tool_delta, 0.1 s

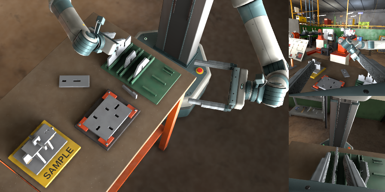R -10 1326 985, 43 67 60, 81 0 -58, 38. L 255 1131 677, -98 7 19, 17 -19 97, 128. Camera 1477, 7 88 48, 100 -8 0

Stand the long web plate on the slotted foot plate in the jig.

R495501509 L500500500500500500500
